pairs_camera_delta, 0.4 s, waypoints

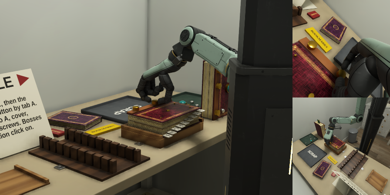R 30 21 1663, -1 96 26, -89 -13 43, 11, tips 22 35 128, 23 78 130, 8 52 89, -13 49 79. Base. Camera 535, 1 -97 -26

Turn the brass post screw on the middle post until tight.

position x=-1 y=+0 z=+0 rotation rx=+0.3 ry=-31.8 rz=-8.6 grip=-1 thumb thumb_x=+0 thumb_y=+0 thumb_z=+0 index index_x=+0 index_y=+0 index_z=+0 middle middle_x=-1 middle_y=+0 middle_z=+0 ring ring_x=+0 ring_y=-1 ring_z=+0 | base forward=+0 left=+0 turn_left=+0.0
